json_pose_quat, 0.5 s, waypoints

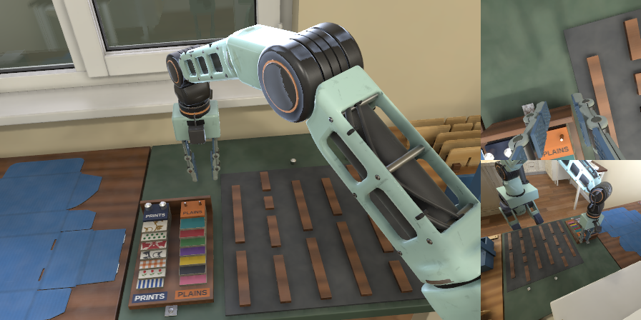R 681 122 114, 8 -2 -100, -34 -94 -1, 34. Camera -15 298 703, 73 -28 -62, -40 -91 -5
{"arm": {"position": [0.681, 0.122, 0.114], "rotation": [0.004, 0.984, -0.171, 0.040], "gripper": 0.034}}

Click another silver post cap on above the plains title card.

{"arm": {"position": [0.715, -0.074, 0.074], "rotation": [0.001, 0.985, -0.171, 0.027]}}
